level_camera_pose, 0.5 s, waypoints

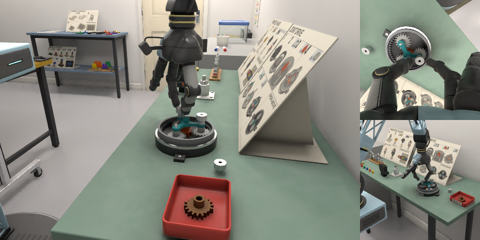R 4 219 614, -1 100 0, -43 0 90, 31, tips 0 -28 175, 30 122 160, 0 26 178, -30 124 157. Camera 313, 0 40 92, 100 -1 0
R501555403499600500457500590031t500500500i500500500m500500500r500500500

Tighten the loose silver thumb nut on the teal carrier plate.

R501556403500600500405500532031i500503497r500500501
